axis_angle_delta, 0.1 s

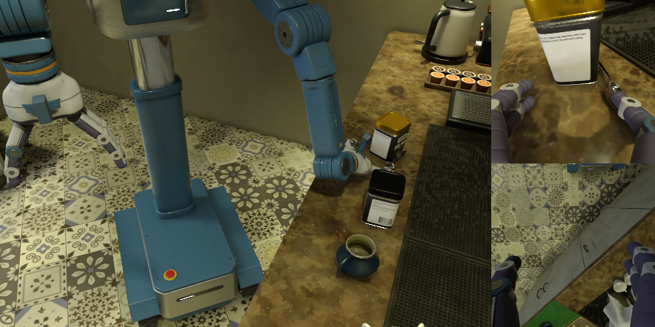R 659 -225 1164, 0 0 -100, 0 100 0, 126, tips 0 -75 146, 12 74 147, -12 74 147. L 449 501 825, -41 81 -42, 91 37 -17, 96, tips 0 57 146, 12 -56 147, -12 -55 146. Camera 1187 -137 1547, -73 26 -63, 34 94 0

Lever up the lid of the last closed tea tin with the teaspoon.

right position: 0.1 0.0 -0.1; rotation: -0.02 1.00 0.02 0.2
left position: 0.5 -3.2 -0.2; rotation: -0.66 0.69 -0.30 0.8; gripper: 9.7; thumb: 0.0 0.0 0.0; index: 0.0 0.0 0.0; middle: 0.0 0.0 0.0
